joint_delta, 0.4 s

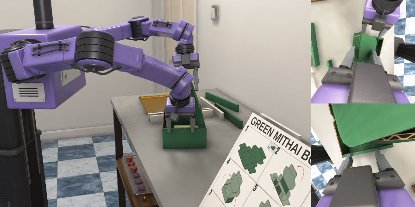R joints 105 28 58 92 -42 -54 -32, 519 -31 85, -2 43 -90, 100 4 0, 70. L joints 101 37 84 94 -51 -81 -8, 541 54 207, 10 -36 -93, -99 -7 -8, 49. Torso joints 757. Base. Camera 607 -1303 539, -13 95 -27, 99 13 -3

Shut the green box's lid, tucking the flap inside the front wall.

R498494499494498498498501 L474569468672281612583499 T497 B500500500
